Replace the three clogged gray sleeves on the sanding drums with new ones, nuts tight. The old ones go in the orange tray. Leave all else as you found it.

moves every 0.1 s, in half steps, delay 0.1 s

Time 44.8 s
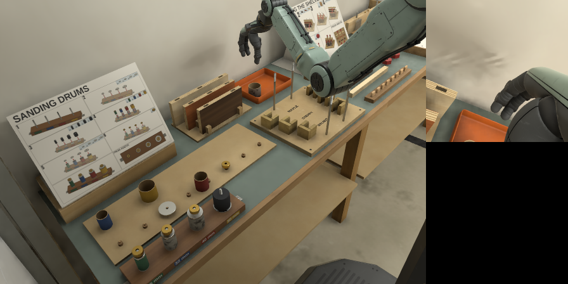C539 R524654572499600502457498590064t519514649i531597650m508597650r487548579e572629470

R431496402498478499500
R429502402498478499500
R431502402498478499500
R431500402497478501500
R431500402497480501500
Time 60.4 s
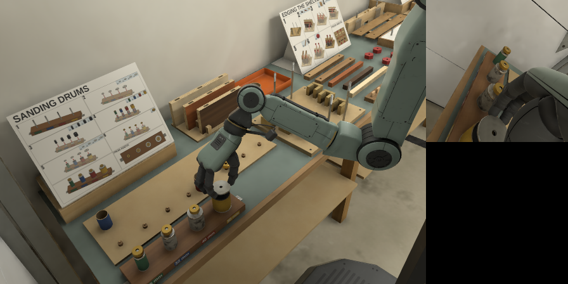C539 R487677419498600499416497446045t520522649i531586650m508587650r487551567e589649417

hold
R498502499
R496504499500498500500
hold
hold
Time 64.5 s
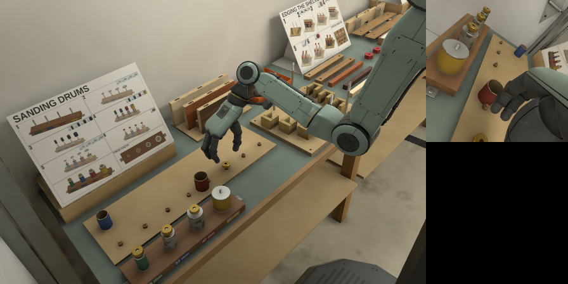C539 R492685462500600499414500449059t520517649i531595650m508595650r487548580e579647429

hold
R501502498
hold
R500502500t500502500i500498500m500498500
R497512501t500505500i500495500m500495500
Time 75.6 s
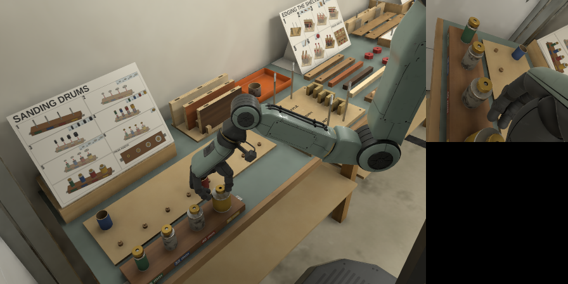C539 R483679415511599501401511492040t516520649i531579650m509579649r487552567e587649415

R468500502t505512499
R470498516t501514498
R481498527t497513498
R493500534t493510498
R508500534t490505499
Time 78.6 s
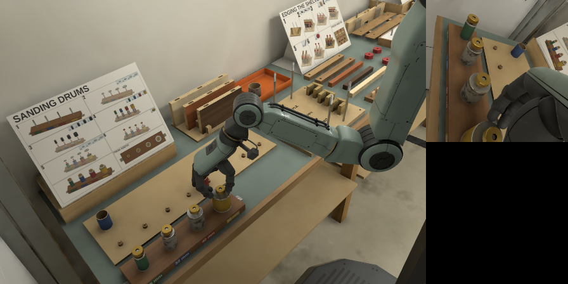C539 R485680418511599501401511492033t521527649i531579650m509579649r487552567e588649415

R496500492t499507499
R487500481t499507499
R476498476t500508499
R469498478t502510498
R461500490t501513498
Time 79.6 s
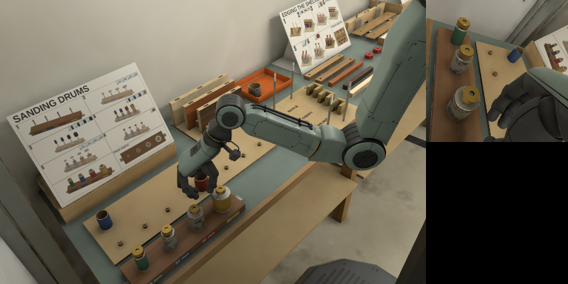C539 R475680418511599501401511492022t520538647i531579650m509580649r487551568e579648416

R534500519t500496501r500499507
R536502499r500499506
R533502483t501495501r500499504
R526502473t503494501
R526502473500500506500t507494502
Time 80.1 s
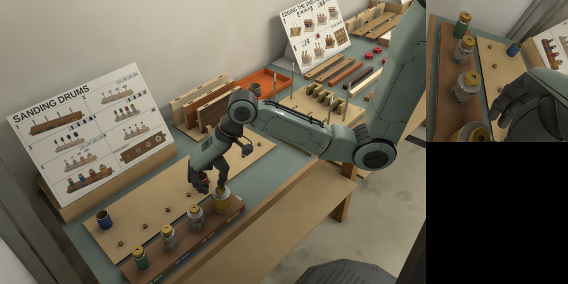C539 R482680422511599501401511492026t514535647i531581650m509580649r487549578e585649416

R529502482498500518500t510498501
R523500493498486520500t509502500
R513500500499462510500t502503500
R504500501499446502500t498503500
R500502500499440497500m500495499
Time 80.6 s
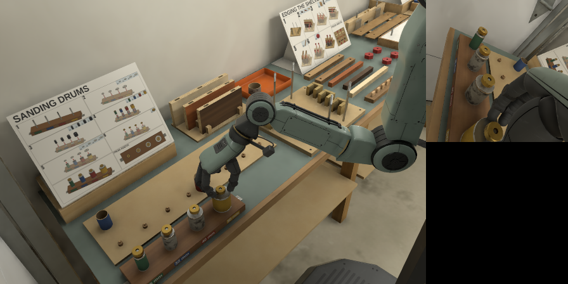C539 R487679419499600501404499474033t522530649i531581650m508585651r487549579e596649414

R500502500499440497500
R500500500501440498500
R500500500500454500500i500500501
R500500500498478499500m500501500
hold
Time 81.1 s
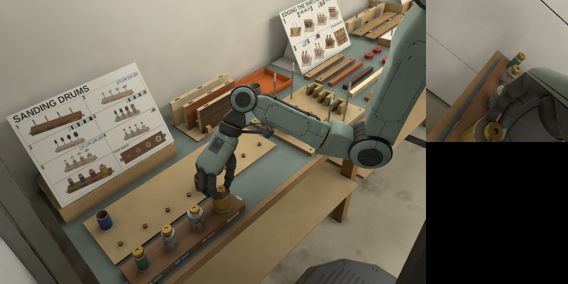C539 R487680419499600500428499431030t520532649i531581650m508580650r487549579e585649418

R500500500
hold
Rt499505499i500495499m500497500r500500501
Rt499506499i500493499m500495500
Rt500505500i500498499
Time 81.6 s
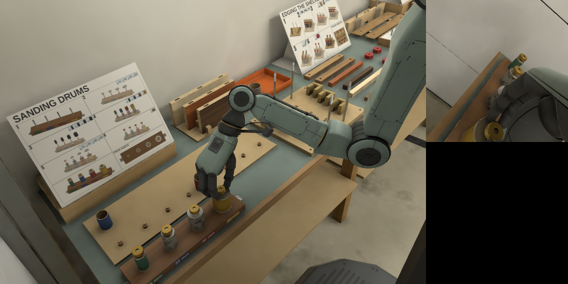C539 R487680419500600500428500430027t520533649i531580650m508579650r487549579e584648419

Rt500501500m500495500
R500500500500502500500m500495500
Rt501513496i499492498m499495498r500500499
R502502501500506500500t503526492i498487497m499490495r500500496
R502500501500514500500t503529490i498487496m499489494
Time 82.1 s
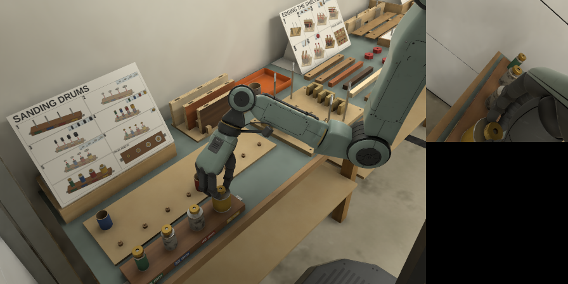C539 R487680419500600500427500431021t519535649i531575649m508575650r487549579e584648419

R500500500500532500500t504530489i498488496m499487494r500500496
R499500497500556500500t504528490i498489497m499488495r500500497
R499500497500568500500t505529490m500487495r500500497
R500500500499568502500t505531488i498488496m500487494r500501497
R500500500501562503500t507534486i498487495m500485493r500501497
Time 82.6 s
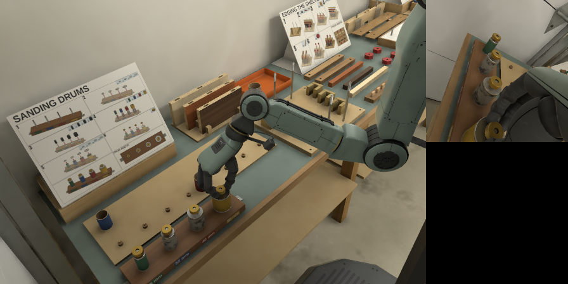C539 R487680419501600500407501463019t517536648i530574649m508575649r487549573e592649415

R500500500501558503500t508534487m499485493r500501497
R500500500499554502500r500501497
R500500500499548502500t512534487
R500500500499546502500r500501498
R501500498499544502500t517534487
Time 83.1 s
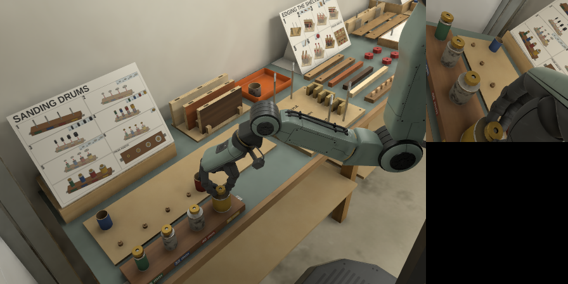C539 R487680419500600500402500519018t510537648i531574649m508574649r487551568e599649414

R501498498500542500500
R499498497500540500500t521533487i497486495
R499500496500540500500t518530488i497484495
R499500496500540500500t518530488
R497500495500530500500t519530488i497483494
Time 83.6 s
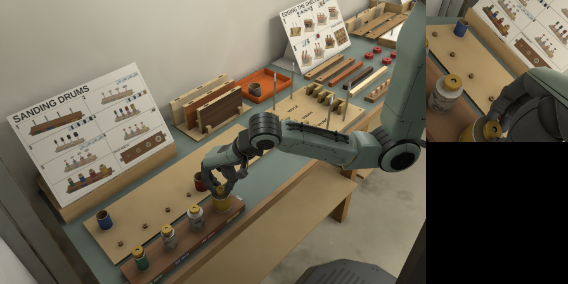C539 R488680419499600500417499555014t512541647i532575649m508572648r487551567e597649414

Ri496482493m499489495
R496500494499504497500
Rt520530487
hold
Rt511516496i498491497m500495498
Rt499500500i500499500m501500500
Rt500499500i500501500m500501500
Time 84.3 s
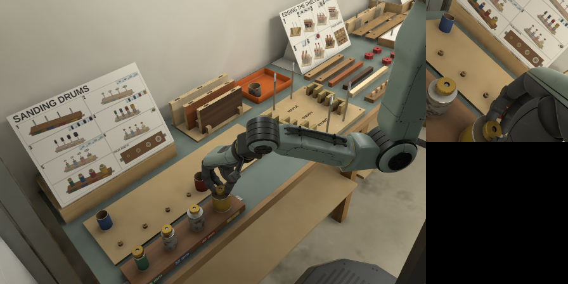C539 R488680419499600500422499563013t512541647i532575649m507570648r487551567e595649414

hold
R499500496500498500500t502500500i500501500m500500499
Rt502499500i500502500m500501500
R497494497t503495500i500505500m500505500r500500501
R497480497t507492501i499508500m501508501r500498506
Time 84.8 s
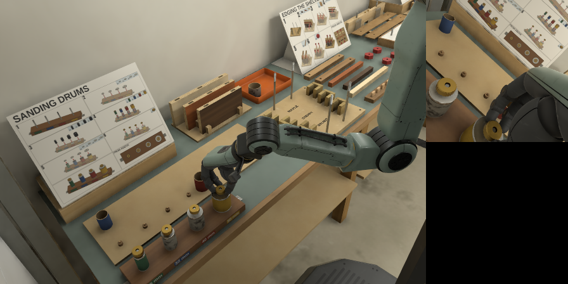C539 R488680419499600500422499563018t510538647i532577649m507573648r487551567e595649414

R492468491501506498500t509492501i499505500m502509501r500499506
R482462484501518498500t506496501i499501500m501505501r500499507
R469470471498530499500t502500501i499498501m500501501r500499506
R454486460498542499500r500499505
R448498454501548498500i500499500r500499503
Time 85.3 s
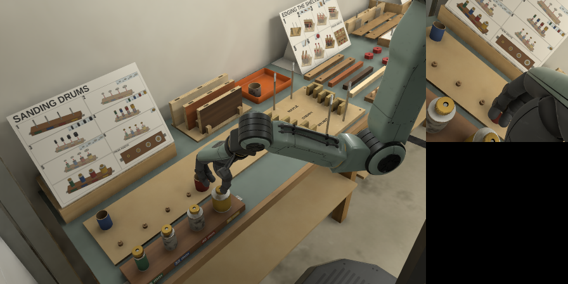C539 R484672415499600500431499573034t519529648i531583650m508582649r487549576e585649412

R448500454501550498500
R453506458500544500500r500500501
R460522466500536500500
R476532478500524500500
R490534491498510499500
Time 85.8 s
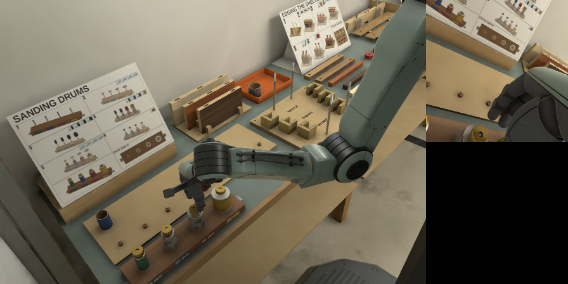C539 R470674404500600501468499595032t519531649i531582650m508582650r487548580e562643402

R498526499498502499500
R502512501
R500502500
R500500500
hold
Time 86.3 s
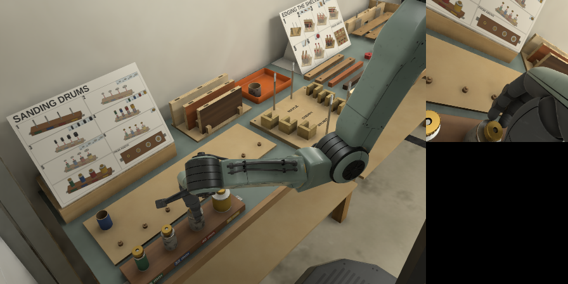C539 R469680402500600500473500596032t519531649i531582650m508582650r487548580e561642402

Rt500504500i500497500m500497500
Rt500505500i500496500m500495500
Rt500505500i500496500m501500500
Rt500505500i500496500
Rt500499500i500496500m500501499
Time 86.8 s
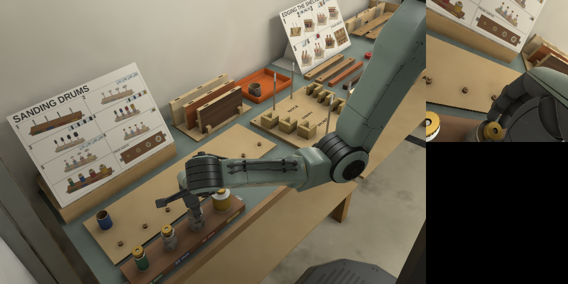C539 R469680402500600500472500596026t519534649i531578650m508581650r487548580e561642402

R500500500500498500500t500501500i499500500m500499500
Rt501512496i499495498m499494498r500500498
R500500500500498500500t502523493i498490497m499489497r500500496
R500500500500494500500t502522493i499490497m500490497
R499500502500486500500t503523492i498488496m500492497r500500496
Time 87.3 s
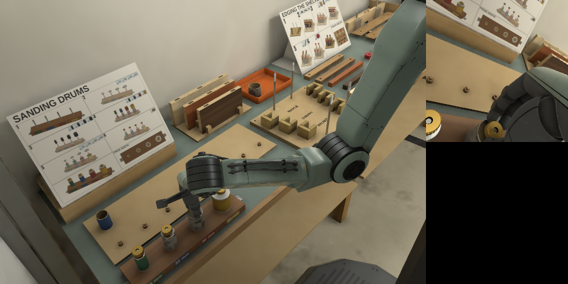C539 R469680402500600500471500596019t519538648i531576649m508577649r487549578e561642402

R499500502500468500500t503520494i499490497m500493497r500500497
R499500502500442500500t502521493i499489497r500500497
R499500502500428500500t502524491i498488496m500492496r500501497
R499500502499426502500t502527490i498487496m500490496r500501497
R499500502499428502500t502529489i498486495r500501497
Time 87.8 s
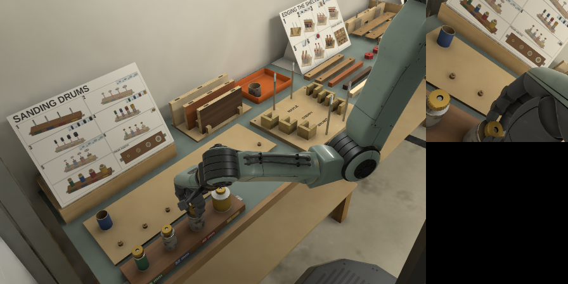C539 R469680402501600500436500577018t520538648i531575649m508576648r487549572e571646406

R499500502499432502500r500501497
R497500501499436502500
R497500501498440499500
R497500501498440499500r500501499
R497500501499442502500
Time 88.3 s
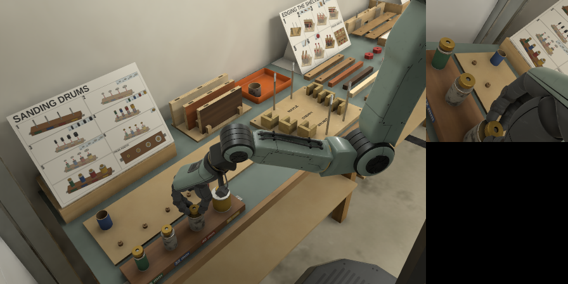C539 R469680402500600500403500524018t520539648i531575649m508576648r487550568e581648412

R497500501499456502500
hold
R498500499498496499500
hold
R496500499500500500500
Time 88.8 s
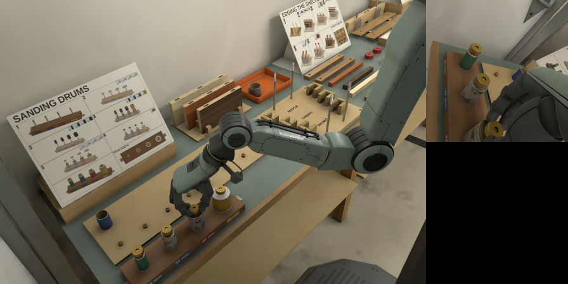C539 R470680403500600500400500493018t520539648i531575649m508576648r487551567e581648414

Rt501515496i499493498m500495498
Rt500501500i500500501m500500501
R490500499500500494500t500499500i500501500m500501500
R477502499500500481500
R471502505500500479500t500501499i500502499m500501499
R474500517m500502500
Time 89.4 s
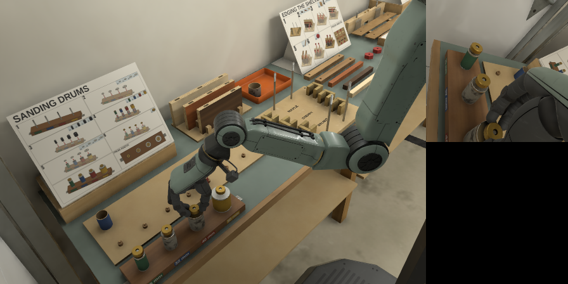C539 R468680402506600500400506492025t519532649i531575649m508576649r487551567e575647413

R472498521t499507498i500503500m500503500
R468500515t499512497i500501500m500501500
R464498501t501514497
R467498485t504514497m500499500
R478498472t506511498
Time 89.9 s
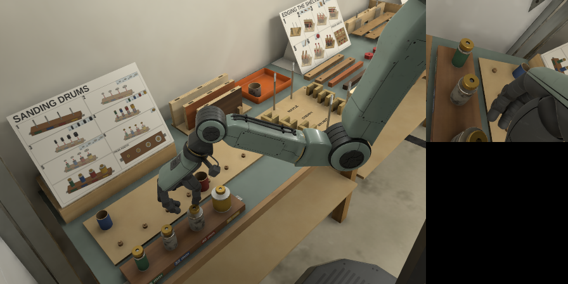C539 R461680406511599501401511492029t515530648i531578649m508579648r487551567e567645414

R495500465
R507500471t502499501i500501500r500499501
R519498479t500493502i500502501m500501501r500498506
R526500490t499492502m500502501r500497508
R530502499t498490502r500499507
